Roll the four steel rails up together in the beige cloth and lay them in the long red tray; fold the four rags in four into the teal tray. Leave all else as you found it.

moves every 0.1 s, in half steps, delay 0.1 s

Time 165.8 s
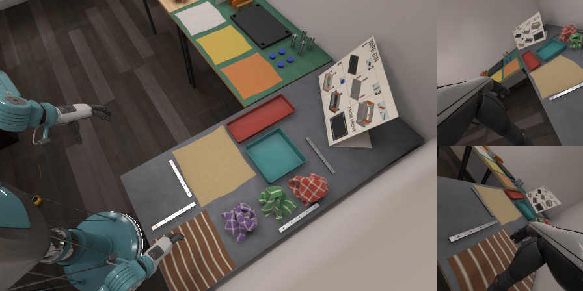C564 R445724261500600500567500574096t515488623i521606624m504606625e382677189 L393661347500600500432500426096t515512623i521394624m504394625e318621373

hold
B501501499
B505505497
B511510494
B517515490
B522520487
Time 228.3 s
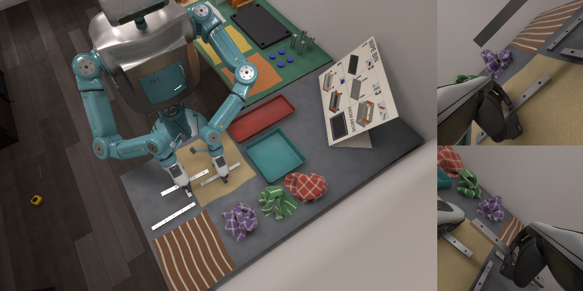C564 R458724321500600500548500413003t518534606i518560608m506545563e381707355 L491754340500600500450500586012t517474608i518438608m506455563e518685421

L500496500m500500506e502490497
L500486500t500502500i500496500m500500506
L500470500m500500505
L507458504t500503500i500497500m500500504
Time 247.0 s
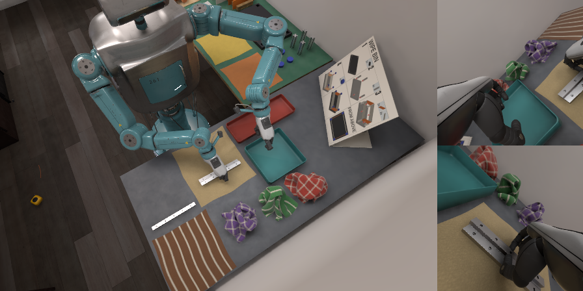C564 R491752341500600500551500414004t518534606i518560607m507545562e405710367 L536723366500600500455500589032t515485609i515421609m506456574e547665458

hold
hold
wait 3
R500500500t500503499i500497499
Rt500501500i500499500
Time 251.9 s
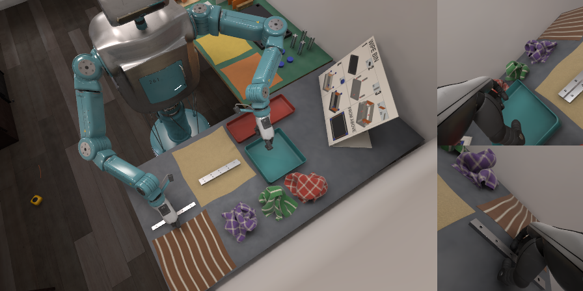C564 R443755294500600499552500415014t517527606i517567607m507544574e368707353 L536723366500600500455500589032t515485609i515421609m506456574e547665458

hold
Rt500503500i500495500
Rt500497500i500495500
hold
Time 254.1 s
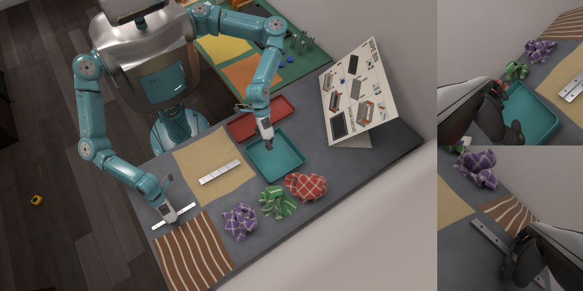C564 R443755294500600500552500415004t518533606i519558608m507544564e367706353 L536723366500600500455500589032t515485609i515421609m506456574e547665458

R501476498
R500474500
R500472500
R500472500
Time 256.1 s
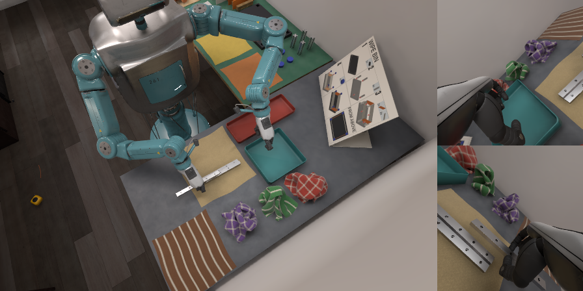C564 R471740328500600500553500415004t518532607i518558608m507545562e387709358 L536723366500600500455500589032t515485609i515421609m506456574e547665458

R555498555e552498516
R556500554
R550504548
R543508541
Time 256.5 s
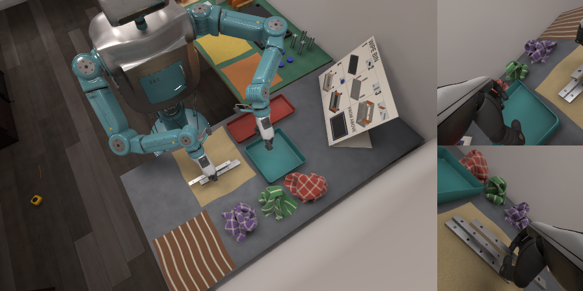C564 R482741338500600500553500415004t518532607i518558608m507545562e396709360 L536723366500600500455500589032t515485609i515421609m506456574e547665458

R530514528
R520522517
R513524510
R507522507
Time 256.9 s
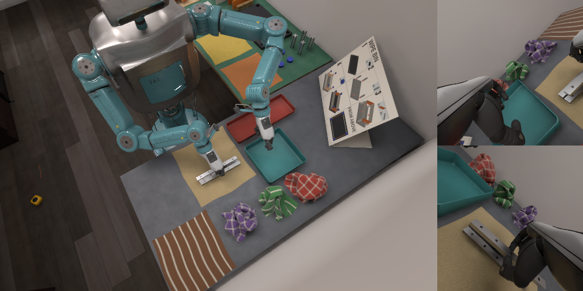C564 R488745343500600500553500415004t518532607i518558608m507545562e402710365 L536723366500600500455500589032t515485609i515421609m506456574e547665458

R505518503
R502516501
R502512501
R500510500
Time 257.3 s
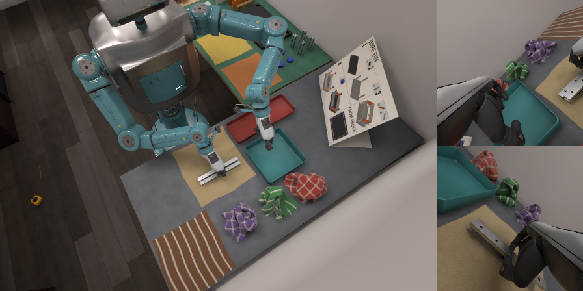C564 R489749344500600500553500415004t518532607i518558608m507545562e403711367 L536723366500600500455500589032t515485609i515421609m506456574e547665458

R500506500
hold
hold
hold
R500498500500502500500
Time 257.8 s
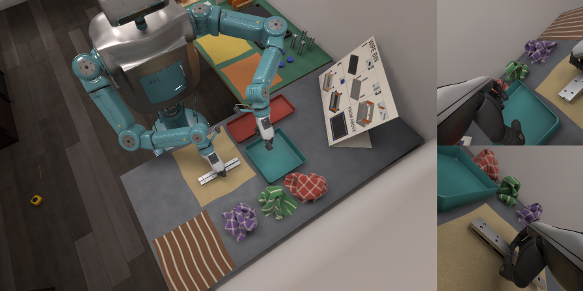C564 R489750344500600500553500415004t518532607i518558608m507545562e403712367 L536723366500600500455500589032t515485609i515421609m506456574e547665458

R500498500500504500500
R500500500t499501498i502493495
hold
hold
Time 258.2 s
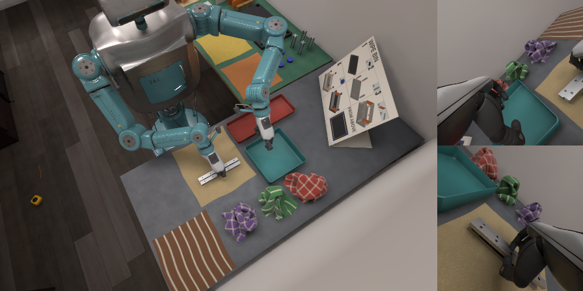C564 R489750344500600500551500414005t517532606i519558607m507545562e403712367 L536723366500600500455500589032t515485609i515421609m506456574e547665458

hold
hold
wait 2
R500500500t499501499i500495497
Rt500501500i500498499
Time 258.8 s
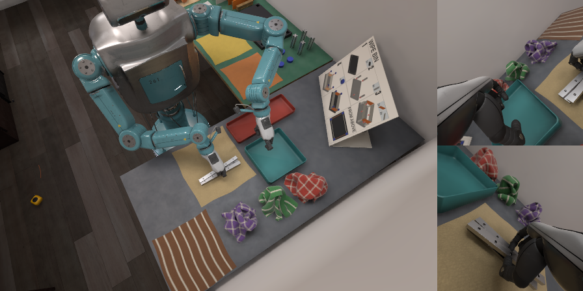C564 R489750344500600500551500414005t517532606i520558607m507545562e403712367 L536723366500600500455500589032t515485609i515421609m506456574e547665458

Rt500499500i500501500
hold
Rt500498500i500502500
Rt500498500i500502500
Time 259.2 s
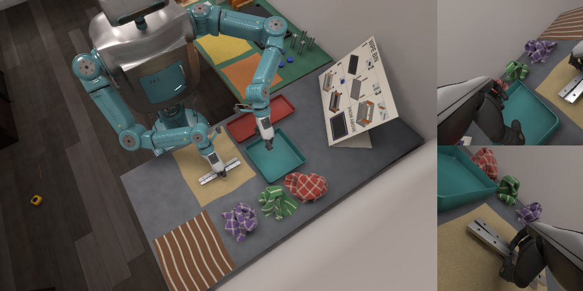C564 R489750344500600500551500414006t517531606i520559607m507545562e403712367 L536723366500600500455500589032t515485609i515421609m506456574e547665458

Rt500499500i499504500m500499503
Rt500501500m500499506
Rt500499500i498505500
R500498500t500498500i499504500m500500506
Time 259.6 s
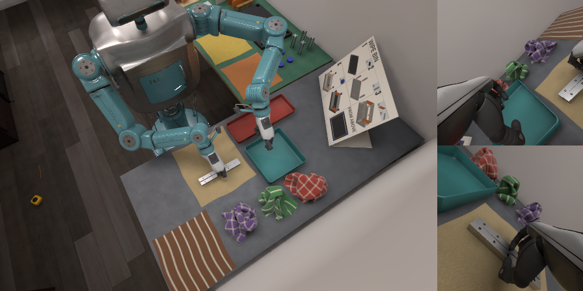C564 R489750344500600500551500414008t517530606i519563607m507544566e403712367 L536723366500600500455500589032t515485609i515421609m506456574e547665458

R500494500m499500506
R500480500t500497500i499503500
R498468499t500497500i499503500m500500504
R493464489t500496500i499504500m500500502
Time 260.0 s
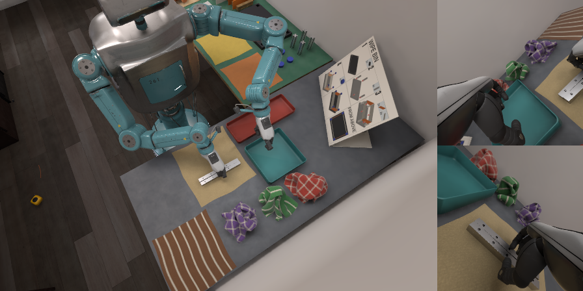C564 R489747344500600500551500414014t517527606i517567607m506544573e403711366 L536723366500600500455500589032t515485609i515421609m506456574e547665458

R485464474
R475468456t499495500i499505500e479482470
R466472441500498500500t500497500i500503500
R461474431t498494500i499506500
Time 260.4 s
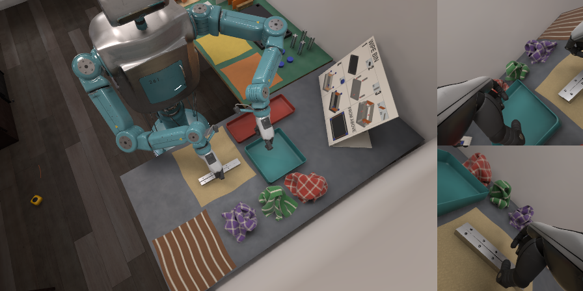C564 R485740337500600499551499414021t517522606i517572607m506544574e399707361 L536723366500600500455500589032t515485609i515421609m506456574e547665458

R461476431500498500500t500498500i500502500
R462474429500498500500t499494502i499506502
R463476435
R476486459
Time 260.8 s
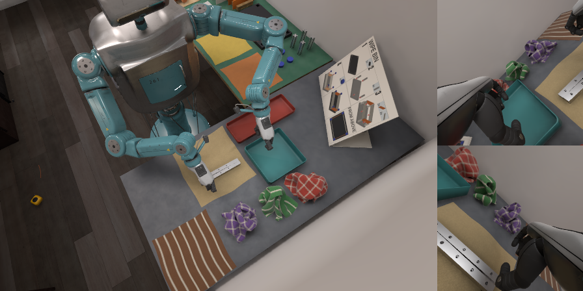C564 R477735324500600500553500415027t516518607i516576608m506544574e394705356 L536723366500600500455500589032t515485609i515421609m506456574e547665458

hold
hold
hold
R500500500
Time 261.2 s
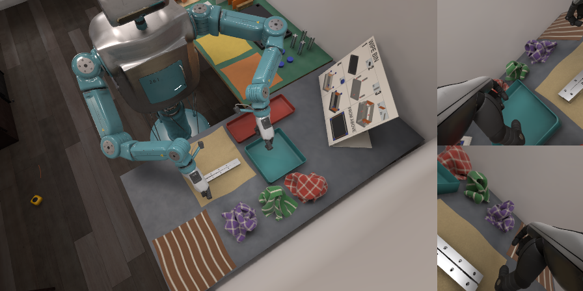C564 R474733319500600500553500415032t516514608i516579609m506544574e391703354 L536723366500600500455500589032t515485609i515421609m506456574e547665458

Rt500498503i500503504m500500504
Rt502491511i501512512m499501520
Rt502483515i502521515m498522542
Rt497479511i504522509m498554545
Rt499483505i505513503m499554530
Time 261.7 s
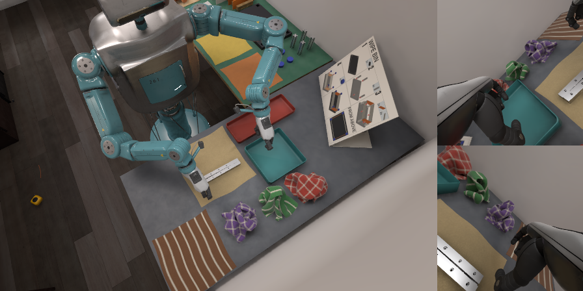C564 R474733319500600500553500415048t517506619i516593622m505545595e391703354 L536723366500600500455500589032t515485609i515421609m506456574e547665458

Rm500538510
Rt500496499i502501500m500519500
Rt499498499m500510499
Rm500506500
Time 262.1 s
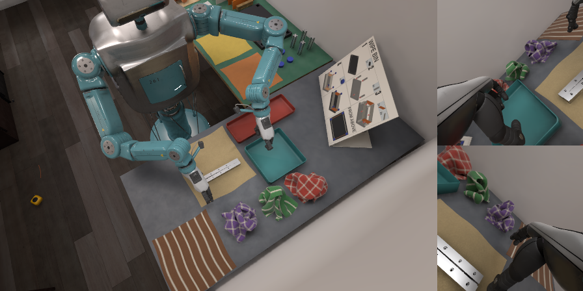C564 R474733319500600500553500415096t516489623i521605625m504602625e391703354 L536723366500600500455500589032t515485609i515421609m506456574e547665458

hold
Rt500499500 Lt500501501i500499502m500500501
Lt501505507i500493509m499500512
Lt502513514i502483515m498486535
Lt501521513i504479512m498463547
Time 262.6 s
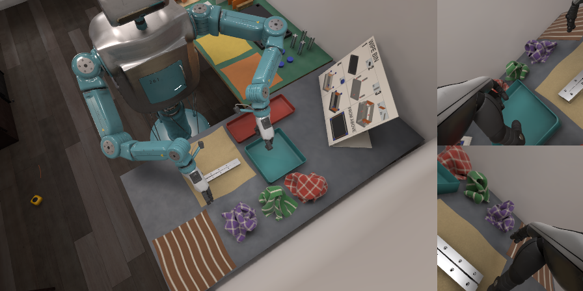C564 R474733319500600500553500415096t515487623i521606624m504606626e391703354 L536723366500600500455500589037t516488613i515416616m506457581e547665458

Lt498521507i505484506m499442538
Lt501514502i504493501m500456518
Lt500507500i503496500m500474503
Lt500502499m500487499
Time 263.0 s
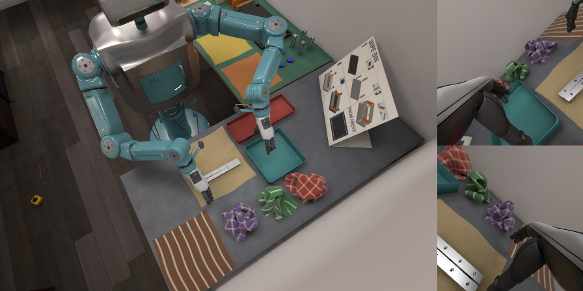C564 R474733319500600500553500415096t515487623i521606624m504606626e391703354 L536723366500600500455500589096t516511623i520396625m504403626e547665458

hold
Lt499500500
Rt500503501i500497501m500497500 L499502497t499497501i500502501m500502500
R503500499 L493504489
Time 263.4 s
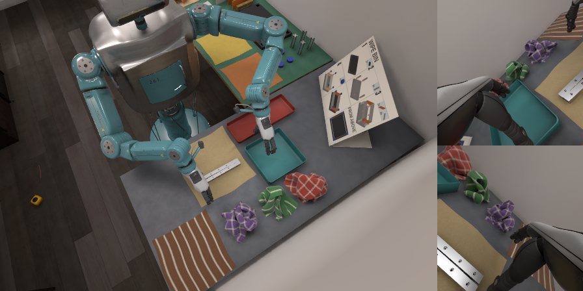C564 R474733319500600500553500415096t515487623i521606624m504606626e391703354 L536723366500600500455500589096t516512623i522394624m504394625e547665458

R504502498t500506502i500498501 L486508477500498500500t500495501i500505501
R505504496t500504501i500498501m500501500 L480510471t500497501i500502501m499500500
R504504498t500507502i500496501m500499500 L480510471498498499500t500493502i500504501m500501500
R504504498t500501500i500499500m500498500 L481508470498496499500t500498501i500502500m500502500
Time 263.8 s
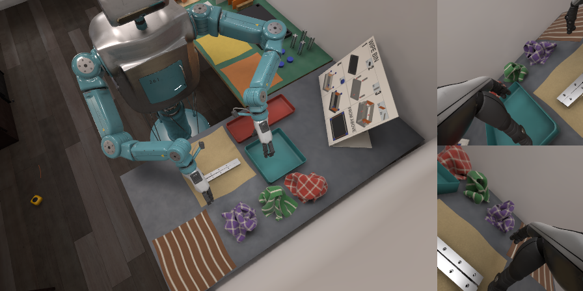C564 R475734318500600500553500415095t515493625i521602625m504604626e392703355 L532725362500600500454499589095t515508624i521398625m504397625e545667452

R504504498500502500500t500503500i500496500m500493500 L481508470t500497500i500505500m500505500
R505504496i500496500m500496500 L481510470500498500500m500505500
R505502496t500503500m500494500 L482510472500498500500t500497499i500503500m500507500e485500467
R504502498t500503500i500496500m500496500 L482510472500498500500i500504500
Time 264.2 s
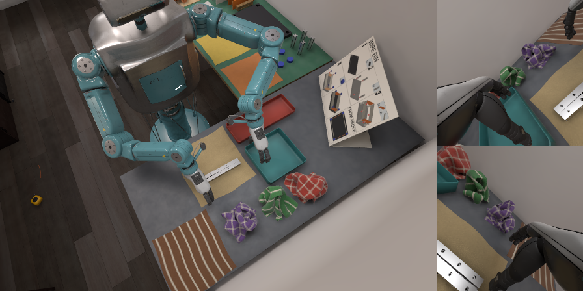C564 R476735318500600500552500415086t515497625i521597626m504599626e393703355 L528727355500600500452500588086t515503625i521403626m504401625e541668444

R504504498t500505500i500494500m500493500 L482510472500498500500t500496500i500504500m500505500
R506504499500502500500t500508500i500497500 L482510472500498500500t500495500i500504500m500505500
R507504497t500504500i500495500m500493500 L483508471t500493500i500504500m500505500
R504504498t500507500 L482510472498498499500t500496500i500504500m500505500
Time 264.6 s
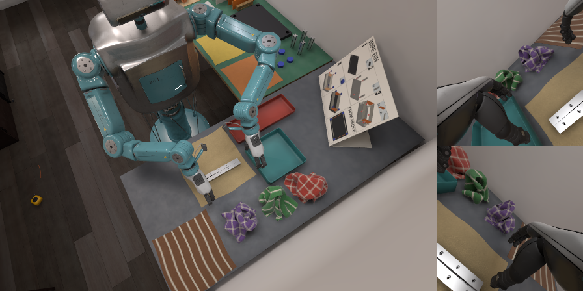C564 R477735317500600500551500414074t515503625i521592626m504592625e395703355 L525729349500600500451500587076t515499625i521408626m504408625e538669438

R504504498t500504500i500495500m500495500 L484512473t500494500i500506500m500505500
R504506498t500507500i500492500m500495500 L487516480500498500500i500504500m500505500
R503510499t500503500i500495500m500495500 L490522486t500493500i500506500m500505500
R503514499t500507500i500492500m500495500 L494526491t500496500m500505500
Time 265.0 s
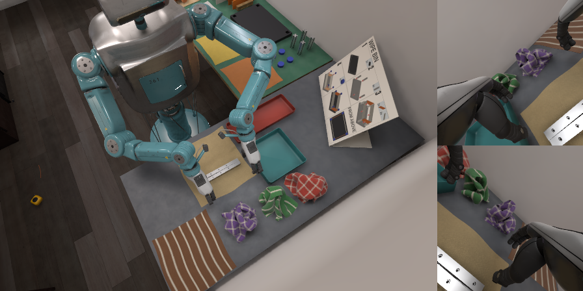C564 R478736317500600500551500414061t515509625i521585626m504586626e395703356 L521732344500600500449500586064t515492625i521414626m504414625e534671433

R503516499t500504500i501496500m500495500 L495526492t500494500i500506500m500505500
R502516501t500507500i501496500m500495500 L495526492t500496500i500505500m500505500
R502514501t500504500i500494500m500495500 L495526492t500494500i500507500m500505500
R502514501m500495500 L495526492t500496500m500505500
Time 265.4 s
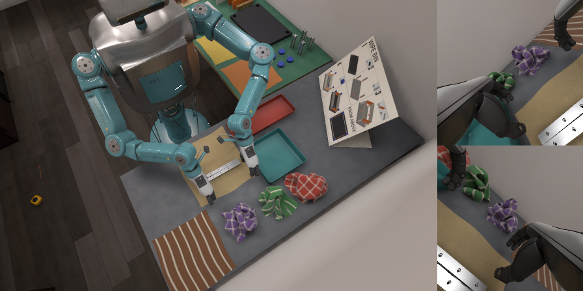C564 R478739317500600500551500414051t515514625i521580626m504581626e395704356 L520737343500600500449500586053t515487625i521420626m504419625e533674432

R502516501t500504500i500494500m500495500 L496528495t500496500i500506500m500505500e492508490
R500520500t500505500m500495500 L498526496t500496500m500505500
R501522498t500505499i500495499m500498499 L499524497t500496500
R500524500t500502500i500499500m500498500 L500526500t500499500i500502500m500501500
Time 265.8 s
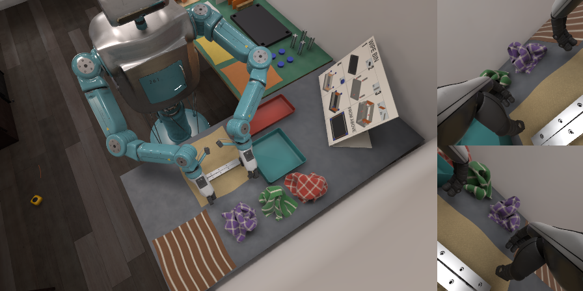C564 R478744317500600500551500414038t515520625i521573626m504574626e396705357 L519744341500600500449500586040t515482625i521427626m504426625e531677430

R500526500t500501500 L500524500t500494499i500505499m500502499
R500526500 L500526500t500499500i500501500m500501500
R500522500i500501500e497502501 L500524500t500499500i500499500
R500514500
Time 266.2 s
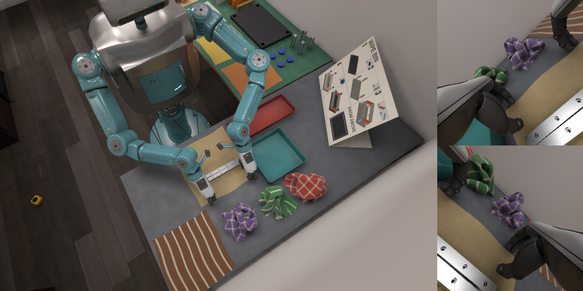C564 R479749317500600500551500414036t515521625i521572626m504573626e395707358 L520749341500600500449500586034t515478624i521430625m504428625e530680429

L500504500
R500500500
hold
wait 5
R500502500503500502500t500501500i500499500m500499500 L500502500503500502500t500499500i500501500m500501500
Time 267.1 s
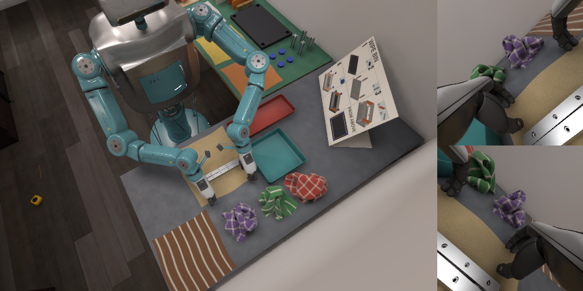C564 R478750317500600500551500414036t515521625i521573626m504573626e395707358 L519750341500600500449500586036t515479624i521428625m504428625e529680429

R500502500507500504500t500503500i500497500m500497500 L500504500507500504500t500497500i500502500m500502500
R499502502t500506499i500496499m500498499 Lt500496500i500503500m500501500
Rt500510498i500493499m500497499 L498504503t500498500m500502500
R498504503t500502500i500498500m500498500 Lt500498500m500501500
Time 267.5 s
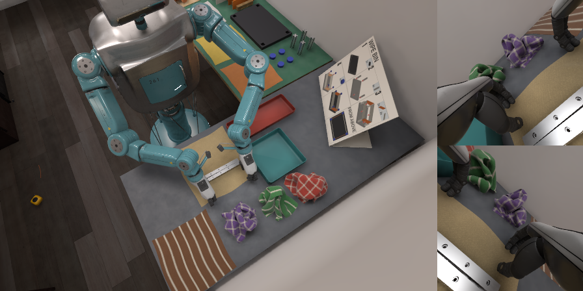C564 R478750317498600503551503414027t516527624i521568625m504570625e396706358 L519750341498600503450497586031t516476624i521430625m504429625e529680429

R498502503t500502500i500499500m500499500 L499504506t500493498i500505499m500503499
R498502503t500498501i500500501 Lt499500500i500501500m500501500
Rt500501500i500499500 L498504503t500496500i500503500m500501500
R498502503t500506499i500495499m500498500 L498504503t500502501i500500501m500501501
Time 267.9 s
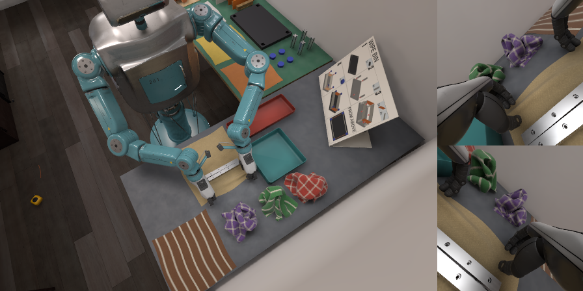C564 R478750318498600502551503414025t515528624i521567625m504569625e396706358 L519750342498600503449497586026t515473624i521433625m504431625e529680429

Rt501513496i500491497m500495499 L498504503t500497500i500504500m500504500
R498502503t501515496i500490498m500495499 L498504503t500498500i500503500m500505500
Rm500496499 L498504503t500497500m500501500
R499500502m500497499 L497504505t500492498i500505498m500501499
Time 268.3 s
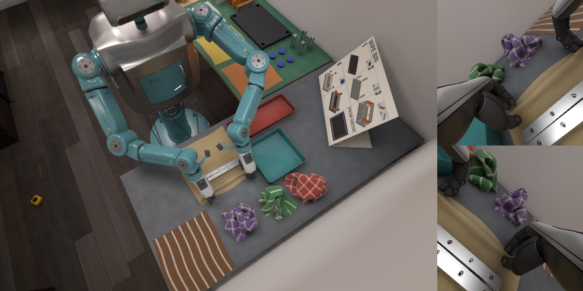C564 R478751318498600503551503414004t516542621i521557623m504564624e395707358 L519750343498600503449497586020t515470624i521436625m504435625e530680430

R499500502t500504499i499497499m500497500 Lt501487497i500508498m500503499
R498500503i499497499m500497500 L498504503t501486496i499509498m500504499
Rt500503499i500496499 L498502503
R498500503t500504499m500498500 Lt500494498i500505499m500503500
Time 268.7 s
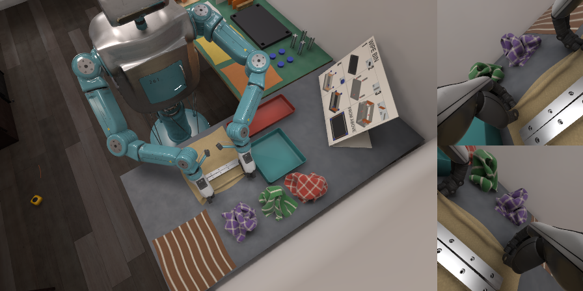C564 R477751319498600503551503414000t516543621i520557623m504561624e395707358 L518751343498600503450497586002t516458621i520444623m504439624e530680430

Ri500495499m500498500 L500500504t500495499
R499500502t500505499m500498500 Lm500502500
R498500503m500498500 L499502502t501494498i500505498m500502499
R498502503t500506498i500494498 L498502503t501494498i499506498m500503500
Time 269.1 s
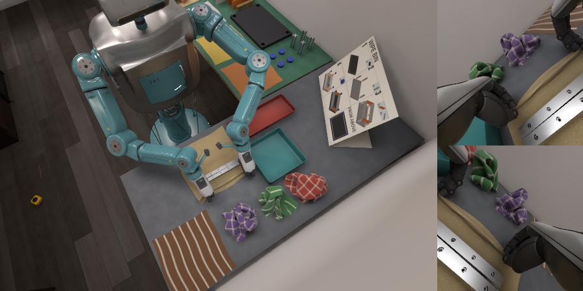C564 R477750320498600503551503414000t516544621i521556624m505558624e394707358 L518751344498600503449497586000t516457622i521444624m504441624e530680430

R499502502m500498500
R499502502i500493498 L498502503t500493498
R498502503t501506498i499493498 Li500507498
hold
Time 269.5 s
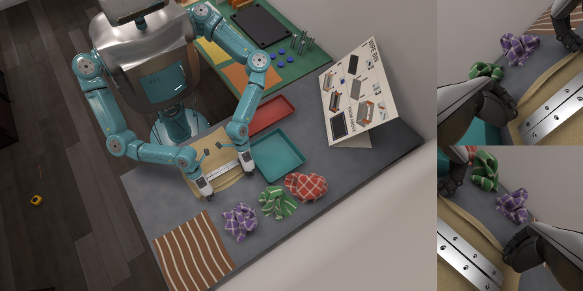C564 R477751320498600503551503414000t516544621i521556624m505557624e394708359 L517751345498600503449497586000t516457622i521444624m504443624e530680431

Rt501507498m500499500 Lt501492497i500508497m500501499
Ri500493497m500498499 Lm500502499
hold
Rt501508497 Li499508498
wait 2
Lt501491497
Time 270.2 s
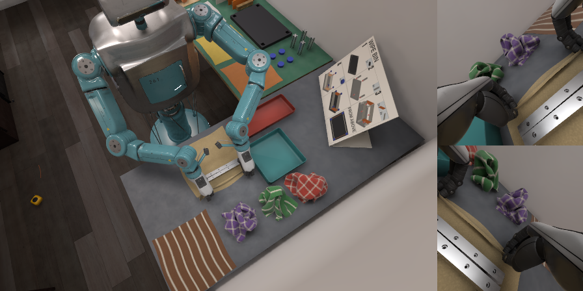C564 R476751320498600503551503414000t516544622i522556624m505556623e394708359 L517750345498600503449497586000t515458622i521445625m504445623e530680431

R500498500 L501500503
R499492502498500499500 L500494504498500499500i500508497m500501500
R499486502497500498500 L498488503497500498500t501490496
R498484503495502497500 L499482502495500497500
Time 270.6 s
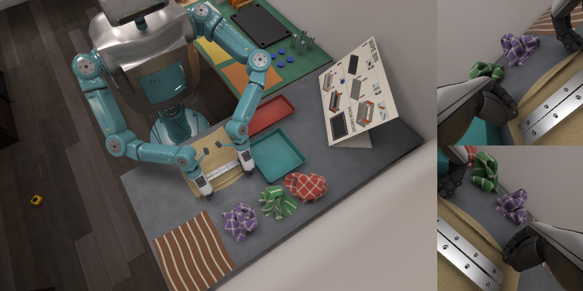C564 R476750321499600502551502414000t516544622i522556624m505556623e393708359 L517750345499600502449498586000t516457622i521445625m504445623e531680431

R497484505495500497500m500499500 L498484503495500497500i499509497m500501500
R496486507493500496500 L496486507493500496500
R496488510490500494500 L495488508492500495500e510492511
R494490510490500494500 L494490510490500494500m500501500
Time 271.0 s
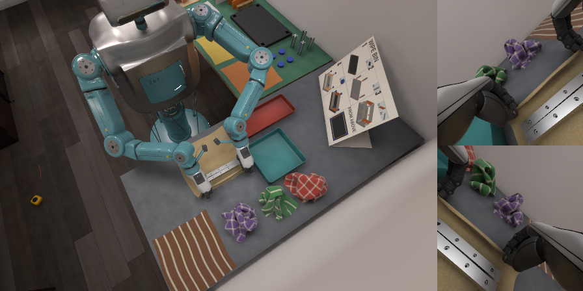C564 R476746322502600497551496414000t516544622i522556624m504556624e391709358 L517746346501600497449503586000t515457622i521445625m504446623e533679433

R494492510488500493500 L494492510488500493500
R494494510486500492500 L494494510486500492500
R494496510486500492500 L494496510485500490500t501490496
R494498510485500493500 L494498510485500490500
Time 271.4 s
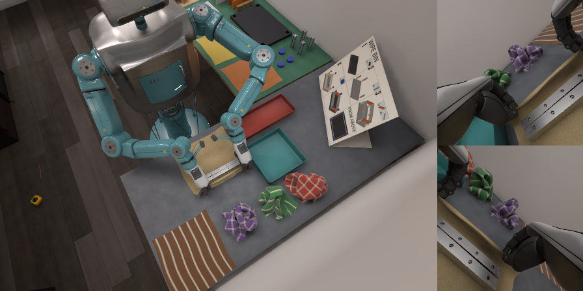C564 R475744324508599486550484415000t516544622i522556624m504556624e386712360 L515744348508599486450516585000t515457622i521445625m504446624e535680437

R494500510484500492500 L495500511485500490500
R494500510485500490500 L494500510485500490500
R493502512485500490500 L494502510485500490500
R494500510485500490500e480510506 L494502510485500490500
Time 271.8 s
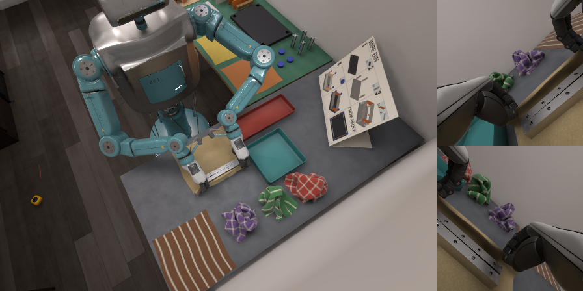C564 R473744325515596475549471418000t516544622i522556624m504556624e381716362 L514744350515596475452529582000t515457622i521445625m504446624e536683440

R494502510485500490500 L493502512485500490500
R494502510485500490500 L494500510485500490500e500510507
R493502512485500490500 L494502510486500492500
R494502510485500490500 L494502510485500490500
